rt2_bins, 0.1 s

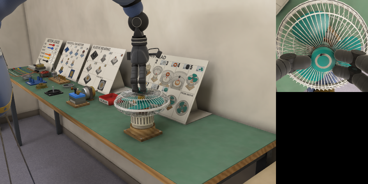R 668 -372 188, 1 0 -100, -50 -87 0, 37, tips 0 -30 157, 15 30 160, -15 30 160. Base. Camera 278 -1352 490, 34 90 -28, 93 -37 -4

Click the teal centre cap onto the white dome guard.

0 128 128 130 128 128 128 218 128 128 128 128 128 128 128 128 128 128 128 128
